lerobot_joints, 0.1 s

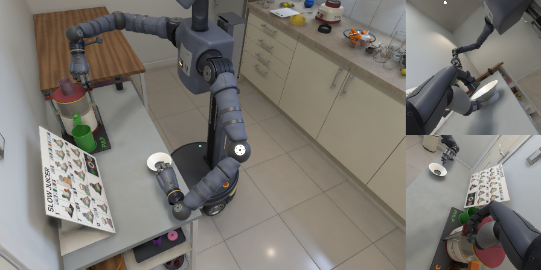R joints 90 45 -82 90 111 -67 -37, 557 -142 1013, 0 0 -100, 21 98 0, 17, tips 11 28 124, 24 57 125, 6 63 126, -10 43 56, -22 42 51. L joints 7 56 -23 64 149 -99 -116, 363 340 803, 0 -81 -59, 0 59 -81, 30, tips 15 -24 124, 23 -69 126, 6 -69 125, -10 -40 66, -21 -39 60. Torso joints 667. Base. Camera 560 1033 1718, -34 -63 -69, -90 44 4
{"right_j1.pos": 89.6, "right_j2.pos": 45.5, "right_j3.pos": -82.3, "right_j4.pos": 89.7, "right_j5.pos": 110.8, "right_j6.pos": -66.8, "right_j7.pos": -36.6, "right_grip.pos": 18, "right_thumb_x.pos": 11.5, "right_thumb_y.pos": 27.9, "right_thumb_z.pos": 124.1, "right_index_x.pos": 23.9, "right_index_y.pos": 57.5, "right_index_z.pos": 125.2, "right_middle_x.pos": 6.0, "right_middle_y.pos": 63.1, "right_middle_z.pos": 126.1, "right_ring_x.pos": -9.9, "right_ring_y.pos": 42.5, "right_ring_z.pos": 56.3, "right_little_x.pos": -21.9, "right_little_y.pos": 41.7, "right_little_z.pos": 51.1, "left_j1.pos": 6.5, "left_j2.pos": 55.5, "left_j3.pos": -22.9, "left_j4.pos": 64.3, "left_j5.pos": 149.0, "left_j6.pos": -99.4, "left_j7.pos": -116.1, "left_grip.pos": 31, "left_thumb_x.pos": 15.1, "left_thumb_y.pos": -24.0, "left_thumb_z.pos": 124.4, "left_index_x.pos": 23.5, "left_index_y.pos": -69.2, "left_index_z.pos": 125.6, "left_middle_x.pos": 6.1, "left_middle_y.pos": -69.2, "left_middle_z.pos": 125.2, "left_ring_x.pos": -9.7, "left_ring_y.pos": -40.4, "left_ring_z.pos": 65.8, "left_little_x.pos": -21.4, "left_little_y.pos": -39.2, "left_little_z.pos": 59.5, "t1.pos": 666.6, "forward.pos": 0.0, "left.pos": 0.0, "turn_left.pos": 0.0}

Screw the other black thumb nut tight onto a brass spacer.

{"right_j1.pos": 88.5, "right_j2.pos": 43.5, "right_j3.pos": -80.5, "right_j4.pos": 85.4, "right_j5.pos": 114.3, "right_j6.pos": -71.8, "right_j7.pos": -46.4, "right_grip.pos": 21, "right_thumb_x.pos": 10.5, "right_thumb_y.pos": 25.8, "right_thumb_z.pos": 124.1, "right_index_x.pos": 23.9, "right_index_y.pos": 59.5, "right_index_z.pos": 125.2, "right_middle_x.pos": 6.0, "right_middle_y.pos": 66.1, "right_middle_z.pos": 126.1, "right_ring_x.pos": -9.9, "right_ring_y.pos": 41.3, "right_ring_z.pos": 56.3, "right_little_x.pos": -21.5, "right_little_y.pos": 41.7, "right_little_z.pos": 51.1, "left_j1.pos": 6.5, "left_j2.pos": 55.5, "left_j3.pos": -22.9, "left_j4.pos": 64.4, "left_j5.pos": 149.0, "left_j6.pos": -99.3, "left_j7.pos": -116.0, "left_grip.pos": 31, "left_thumb_x.pos": 15.1, "left_thumb_y.pos": -24.1, "left_thumb_z.pos": 123.9, "left_index_x.pos": 23.5, "left_index_y.pos": -69.2, "left_index_z.pos": 125.6, "left_middle_x.pos": 5.9, "left_middle_y.pos": -69.6, "left_middle_z.pos": 125.4, "left_ring_x.pos": -9.7, "left_ring_y.pos": -40.5, "left_ring_z.pos": 65.9, "left_little_x.pos": -21.1, "left_little_y.pos": -38.9, "left_little_z.pos": 60.3, "t1.pos": 666.5, "forward.pos": 0.0, "left.pos": 0.0, "turn_left.pos": 0.0}
